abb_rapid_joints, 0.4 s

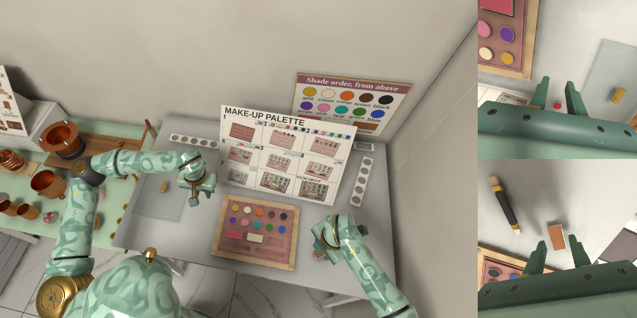R joints 127 67 -108 112 -116 107 -127, 507 -335 37, -1 0 -100, -68 -73 0, 40. L joints 119 26 -91 98 -115 113 -135, 538 83 83, 0 0 -100, -16 99 0, 29. Torso joints 208. Base. Camera 240 -207 935, 47 22 -86, 36 -93 -5
T_ROB_R: MoveAbsJ [126.7,66.5,-107.6,112.3,-115.6,107.4,-127.2], vmax, fine, tool0;
T_ROB_R: g_MoveTo 39.9;
T_ROB_L: MoveAbsJ [119.1,25.5,-91.1,98.1,-114.7,113.4,-135.1], vmax, fine, tool0;
T_ROB_L: g_MoveTo 29.4;
Set_torso [208.3];
Set_base [0.0,0.0,0.0];

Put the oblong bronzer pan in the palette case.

T_ROB_R: MoveAbsJ [123.8,66.6,-107.8,112.6,-116.3,104.2,-125.8], vmax, fine, tool0;
